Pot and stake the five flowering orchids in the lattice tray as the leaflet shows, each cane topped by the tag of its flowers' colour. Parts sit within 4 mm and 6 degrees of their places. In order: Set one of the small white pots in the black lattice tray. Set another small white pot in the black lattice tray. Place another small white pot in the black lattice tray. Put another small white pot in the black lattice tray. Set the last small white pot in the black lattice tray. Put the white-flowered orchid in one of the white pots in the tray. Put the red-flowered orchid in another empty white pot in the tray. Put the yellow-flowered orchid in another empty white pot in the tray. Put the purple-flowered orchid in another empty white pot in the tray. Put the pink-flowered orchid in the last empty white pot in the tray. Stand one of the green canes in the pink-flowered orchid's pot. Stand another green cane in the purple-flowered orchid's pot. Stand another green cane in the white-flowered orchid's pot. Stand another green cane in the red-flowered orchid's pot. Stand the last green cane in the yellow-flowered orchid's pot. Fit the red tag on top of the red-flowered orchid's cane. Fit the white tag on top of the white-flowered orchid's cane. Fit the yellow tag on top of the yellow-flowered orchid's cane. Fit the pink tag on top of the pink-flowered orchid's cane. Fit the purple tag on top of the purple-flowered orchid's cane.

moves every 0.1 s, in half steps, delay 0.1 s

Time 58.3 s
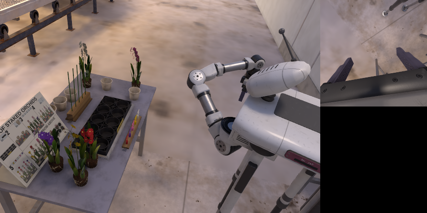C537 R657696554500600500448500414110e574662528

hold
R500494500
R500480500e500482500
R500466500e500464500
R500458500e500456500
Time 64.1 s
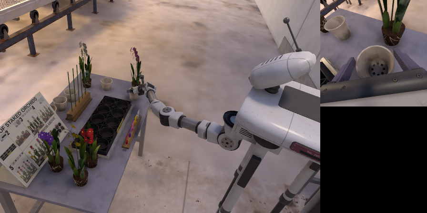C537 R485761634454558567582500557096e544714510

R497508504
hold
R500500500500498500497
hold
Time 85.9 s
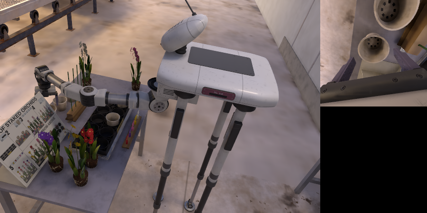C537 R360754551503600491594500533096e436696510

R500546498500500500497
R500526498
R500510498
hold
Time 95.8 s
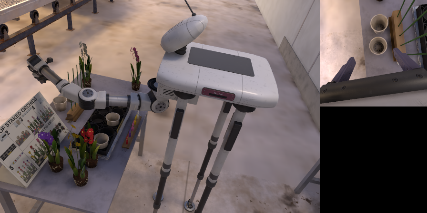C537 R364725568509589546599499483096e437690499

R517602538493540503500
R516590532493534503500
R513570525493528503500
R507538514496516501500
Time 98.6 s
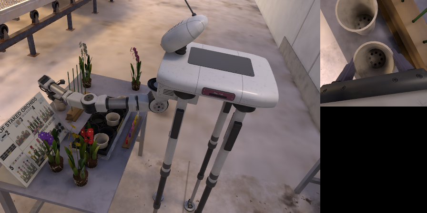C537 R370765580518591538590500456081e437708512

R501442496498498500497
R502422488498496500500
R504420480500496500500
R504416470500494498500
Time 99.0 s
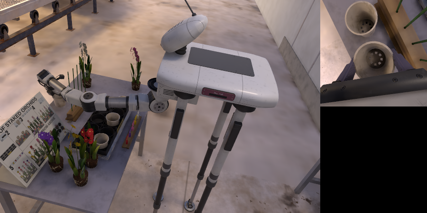C537 R370753578518591537591500458080e437703510

R505410466500492498500
R506404460500490500500
R507400457500490500497
R509398455500490500500
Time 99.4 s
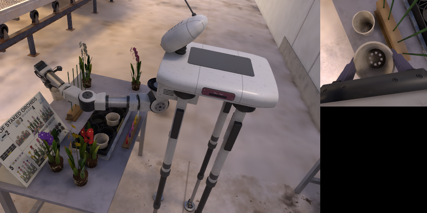C537 R372731569515591539594500465080e438692498

R508398453500488500500
R508400451500488498500
R509402449500488498500
R511404447500488500500
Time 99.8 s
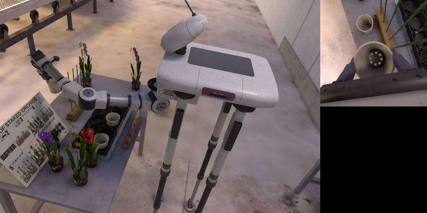C537 R374710559512591540596499473079e440682490

R512406443500486500500
R515410436500484500500
R519418428500484500500
R522428421500482498500
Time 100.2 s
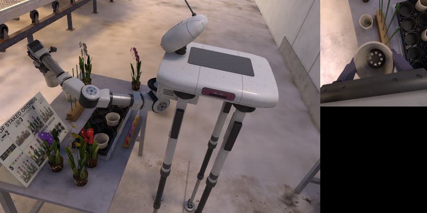C537 R377691546507591541599500484079e445673481

R526436415500480498500
R529446408500478500500
R532458403500476500500
R533470399500474500500
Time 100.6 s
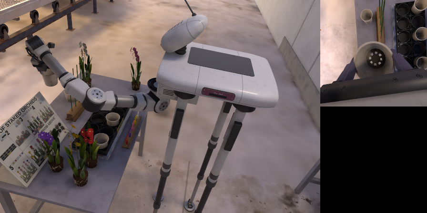C537 R383679527500591542600500500079e454668466

R536480397500476500500
R538492396500476498500
R540500396500474498500
R540508396500474500500
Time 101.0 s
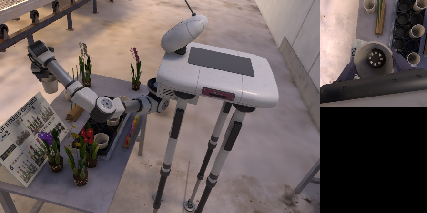C537 R390677508493591541599500516079e464668454

R539514398500476500500
R539520398500476498500
R539522402500476498500
R534520413500478500500
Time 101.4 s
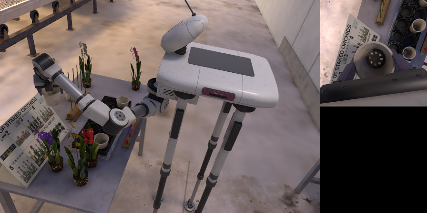C537 R400681483485591539593500537079e483673438

R526514432500484500500
R516508462
R505504487498496498500
hold
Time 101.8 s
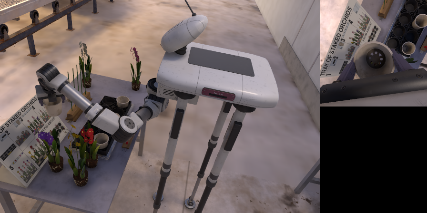C537 R403683474482591538590500544079e490675434

hold
hold
B500498500
B500495500
B500492500
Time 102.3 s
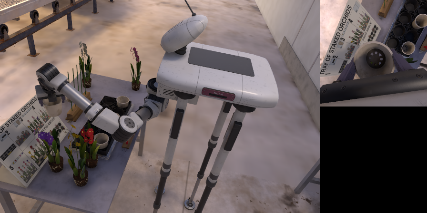C537 R403683474482591537590500544079e490675435

B500488500
B500485500
B500481500
B500478500
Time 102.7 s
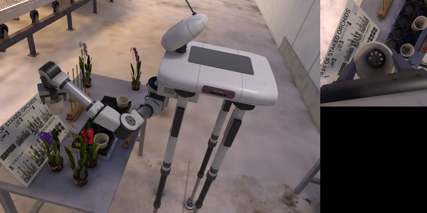C537 R404683480482591537590500544079e491675441

B500475500
B500472500
B500469500
B500467500
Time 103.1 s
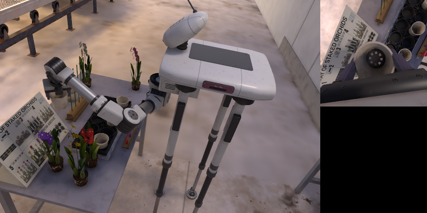C537 R406683490482591537590500544079e493675453

B500465500
B500462499
B500460499
B500458500
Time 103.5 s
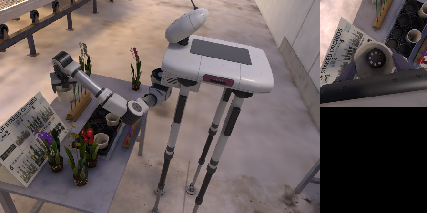C537 R409683506482591537590500544079e496675468

B500457500
R500500500 B500456500
B500455500
B500454500
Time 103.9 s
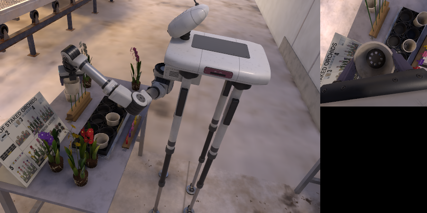C537 R412683521482591537590500544079e498675482

B500454500
B500454500
B500453500
B500454500
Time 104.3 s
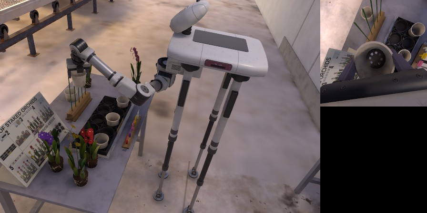C537 R416683543482591537590500544079e503675506

B500455500
B500456499
B500456499
B500458500
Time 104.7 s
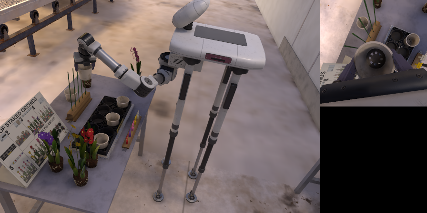C537 R420683562482591537590500544079e507675524

B500460500
B500462500
B500464500
B500466500
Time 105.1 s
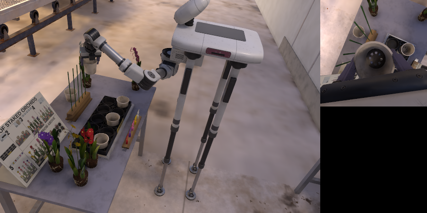C537 R423683578482591537590500544079e510675540

B500469500
B500472500
B500474500
B500477500
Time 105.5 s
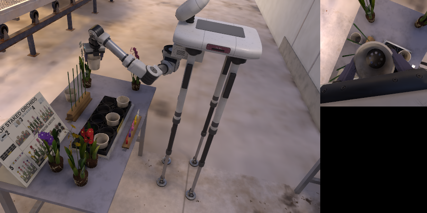C537 R425683590482591537590500544079e512675550

B500481500
B500484500
B500488500
B500491500
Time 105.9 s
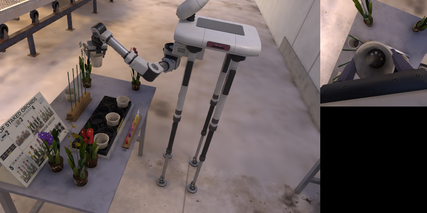C537 R427683599482591537590500544079e513675559

B500495500
hold
hold
hold
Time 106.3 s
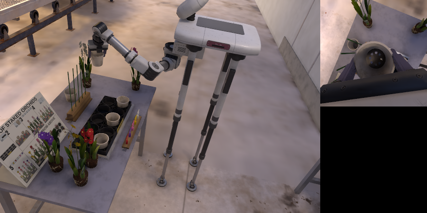C537 R428683601482591537590500544079e514675561

hold
R500504498500502500500
R504522478500514500500e507510495
R507544457500524500500e516510491
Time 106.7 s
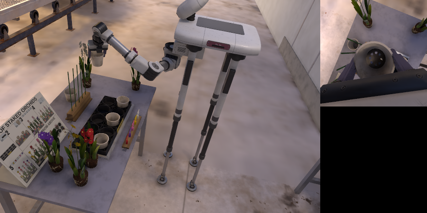C537 R428683600483591538591500542079e514676560

R507562436500528500500e519522488
R509572426500528500500e519522488
R509580418500520500500e525520487
R507580416500510500500e525524487
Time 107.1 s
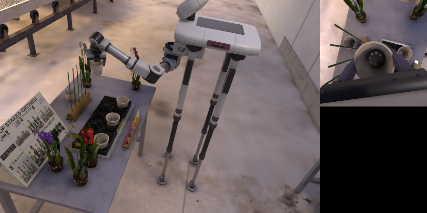C537 R429697586491591541597499524079e518680558

R505576415500502500500
R505576417500496500500
R503576415500490500500
R503576415500486500500
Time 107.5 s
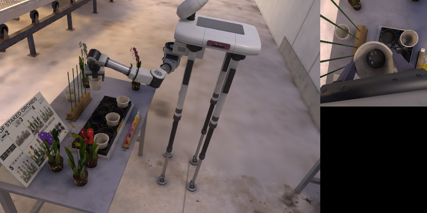C537 R431711571491591541597499522079e521686556

R501574414498484500500
R501576414498482500500
R501576414498478500500
R501576414500476502500
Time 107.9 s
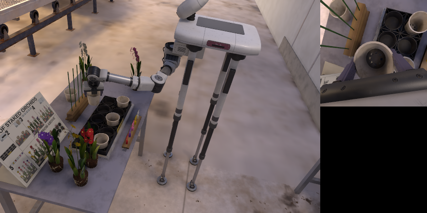C537 R431727553487591540594499533079e523693555

R501574414500476502500
R501572416498476500500
R501562427498478500500
R500548443498482500500
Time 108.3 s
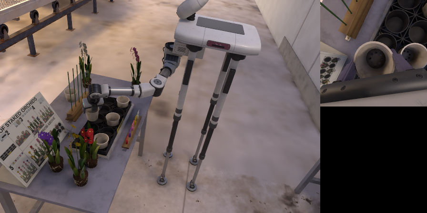C537 R432743535480591537587499549079e523699555

R499528467498488500500
hold
hold
R500498500
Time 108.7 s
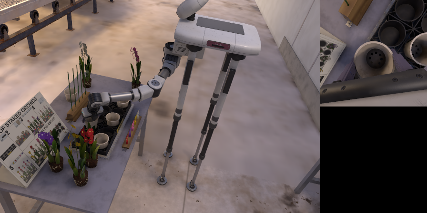C537 R432750527477591535583499556079e521701556

hold
hold
R502524500500500502500
R504550499
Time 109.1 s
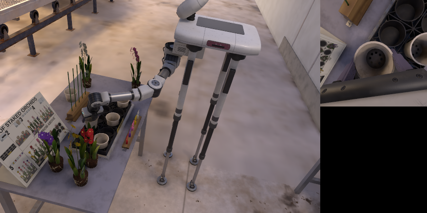C537 R432750527477591535583499556079e521701556

R504558499
R502548500
R500532500
R500522500
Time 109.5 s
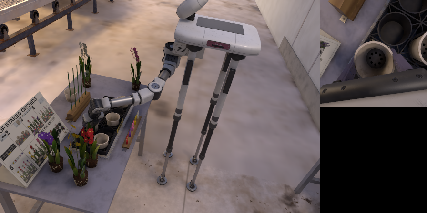C537 R433762527477591535583500556079e522707556

R500510500
hold
hold
R500502500500500500517
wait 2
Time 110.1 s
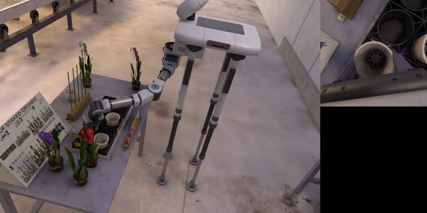C537 R433763527477591535583500556079e522708557

hold
hold
hold
R500484498
